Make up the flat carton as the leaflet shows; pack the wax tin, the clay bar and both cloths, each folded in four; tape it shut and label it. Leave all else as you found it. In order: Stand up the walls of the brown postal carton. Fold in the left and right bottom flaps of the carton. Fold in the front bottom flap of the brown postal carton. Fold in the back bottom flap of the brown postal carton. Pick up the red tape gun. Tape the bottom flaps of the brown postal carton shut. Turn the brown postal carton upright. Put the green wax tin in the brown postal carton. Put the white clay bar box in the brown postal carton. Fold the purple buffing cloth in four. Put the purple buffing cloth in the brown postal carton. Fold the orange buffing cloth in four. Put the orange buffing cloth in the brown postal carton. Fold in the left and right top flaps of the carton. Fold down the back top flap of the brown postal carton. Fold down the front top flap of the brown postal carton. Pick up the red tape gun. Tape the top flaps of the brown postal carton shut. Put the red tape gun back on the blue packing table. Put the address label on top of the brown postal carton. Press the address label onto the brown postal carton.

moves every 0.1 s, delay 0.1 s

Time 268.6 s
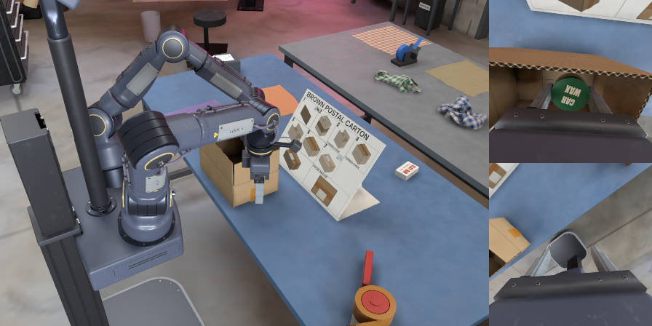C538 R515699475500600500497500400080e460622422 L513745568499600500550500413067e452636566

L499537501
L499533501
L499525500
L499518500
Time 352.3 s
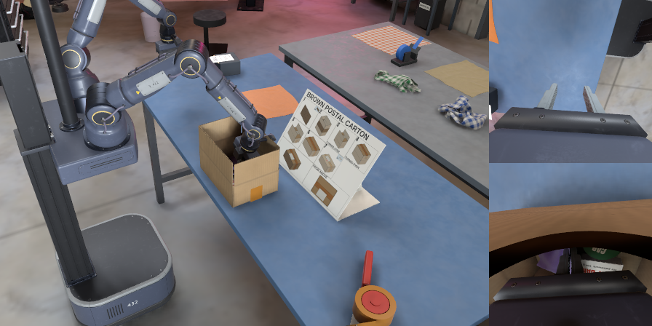C538 R501762577477595522548531418003e465646563 L422729717500600501414500448051e376617683

hold
hold
R499498499
R500494498
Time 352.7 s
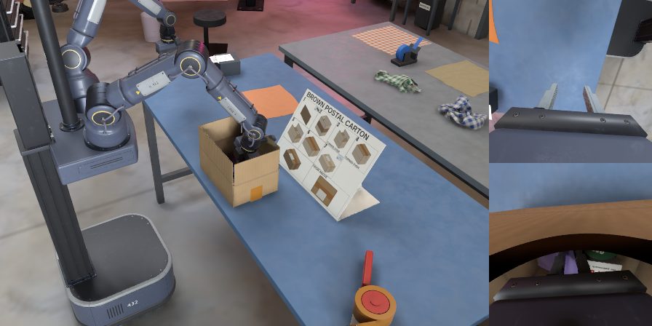C538 R502762577477595522548531418020e465646562 L423729717500600501414500448051e376617683

R501490496499500499500
R502488495
R502488495499500499504
R503488495498501499500
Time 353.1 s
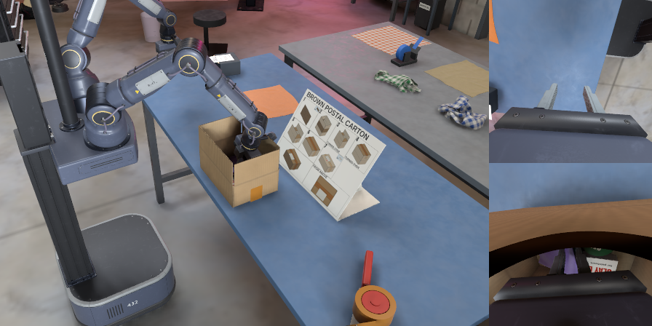C538 R502759575477595521549530418020e464644562 L422729717500600501414500448051e376617683

R502486495498500499507
R500479497497500498500
R499470499496500497503
R499464501495500497500e483476511
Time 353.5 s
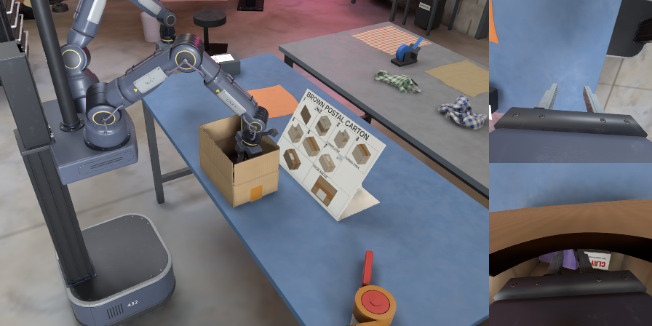C538 R503753573479596518549527417027e461640562 L423729717500600501414500448051e376617683

R498464501495500497503
R497462504495500497500
R495459507495500497504
R494457509495500498500
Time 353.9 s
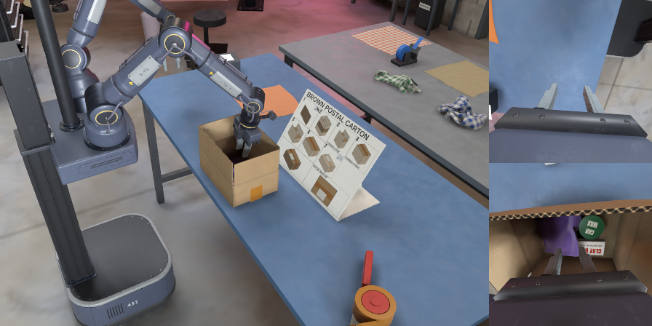C538 R503738574484598512550518415033e453629566 L423729717500600500414500448051e376616683

R493457509495500498503
R493458509495500497500
R493460509495500497500
R495474506
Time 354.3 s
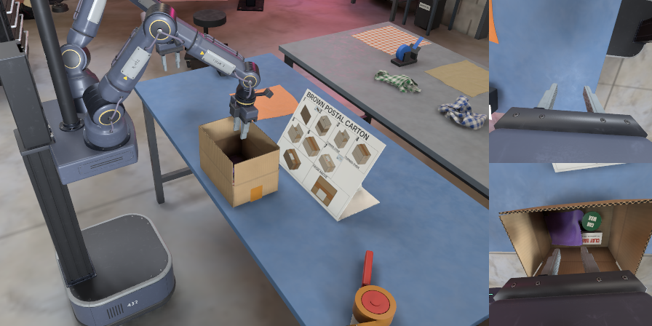C538 R501721578488599505550510414040e442619567 L422729717500600500414500448051e376616683

hold
hold
hold
hold
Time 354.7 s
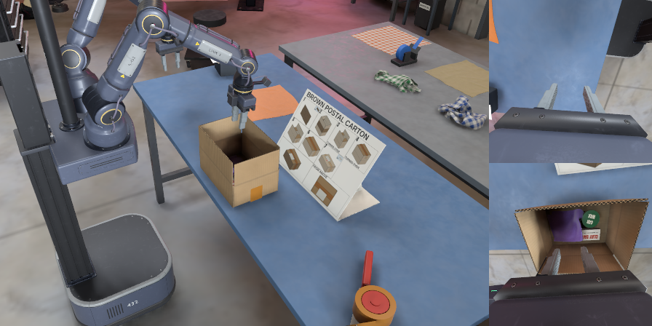C538 R500714579489599502550507414040e439617567 L423729717500600500414500448051e376617683

hold
B503501500
B512503499
B525506498
B538510498
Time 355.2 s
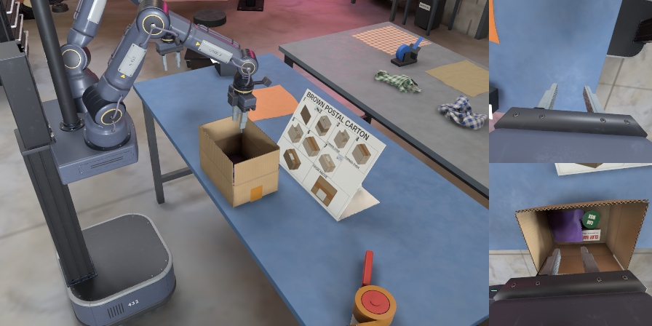C538 R501714580489599502550508414040e440617568 L423729718500600501414501448051e378617684

B549513497
B557515496
B563515496
B562515496
